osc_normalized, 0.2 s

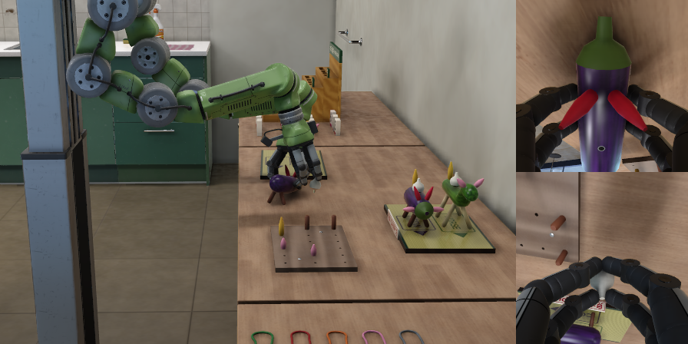R 547 -152 121, 30 -8 -95, -13 98 -12, 0, tips 18 -6 146, 18 7 146, -18 10 146, -18 -10 146. L 507 77 40, -17 -37 -91, 91 -41 0, 42, tips 19 29 147, 18 -29 147, -18 -31 147, -18 32 147. Base. Camera 357 -1936 646, 3 96 -27, 100 -3 0

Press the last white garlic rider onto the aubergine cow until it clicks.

[-0.080, 0.261, 0.063, -0.027, 0.110, 0.379, 1.00, 0.000, 0.000, 0.000, 0.000, 0.000, 0.000, 0.000, 0.000, 0.000, 0.000, 0.000, 0.000, 0.000, 0.000, 0.000, 0.000, 0.000, 0.000, 0.61, 0.000, -0.118, -0.044, 0.000, 0.162, -0.067, 0.000, 0.162, -0.063, 0.000, -0.167, -0.065, 0.000, 0.000, 0.000]
